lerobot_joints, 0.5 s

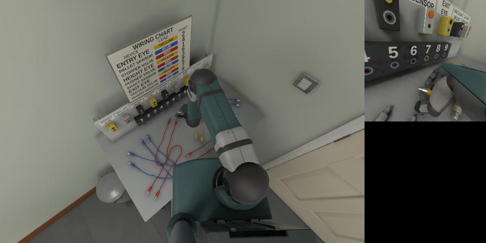R joints -15 80 100 -50 45, 581 178 1, 22 50 -84, 94 -32 6, 13, tips 17 27 106, 17 67 108, 6 43 70. Torso joints 859. Camera 3 171 942, 47 -1 -88, -2 -100 0
{"j1.pos": -15.3, "j2.pos": 79.8, "j3.pos": 100.2, "j4.pos": -50.4, "j5.pos": 44.6, "grip.pos": 14, "thumb_x.pos": 17.3, "thumb_y.pos": 26.6, "thumb_z.pos": 106.2, "index_x.pos": 17.3, "index_y.pos": 66.6, "index_z.pos": 107.6, "middle_x.pos": 6.0, "middle_y.pos": 43.0, "middle_z.pos": 70.4, "t1.pos": 858.7}

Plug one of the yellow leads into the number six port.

{"j1.pos": -14.1, "j2.pos": 81.1, "j3.pos": 101.1, "j4.pos": -54.3, "j5.pos": 48.0, "grip.pos": 13, "thumb_x.pos": 17.3, "thumb_y.pos": 26.8, "thumb_z.pos": 106.2, "index_x.pos": 17.2, "index_y.pos": 66.8, "index_z.pos": 107.5, "middle_x.pos": 6.3, "middle_y.pos": 43.9, "middle_z.pos": 78.5, "t1.pos": 858.2}
